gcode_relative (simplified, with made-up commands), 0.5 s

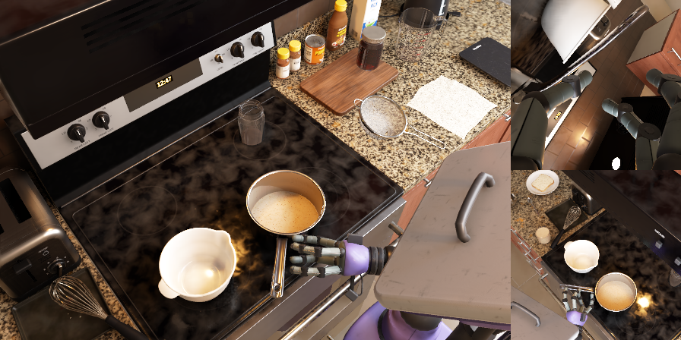R 282 257 1058, 72 69 0, -48 50 72, 57, tips 18 -11 147, 18 62 147, -18 15 147, -18 -59 147. Camera -52 638 1975, 48 -39 -78, -64 -77 -1

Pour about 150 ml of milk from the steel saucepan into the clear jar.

G91 G1 X0.4 Y-0.1 Z-31.6 A0.0 B0.0 C0.0 S57.7
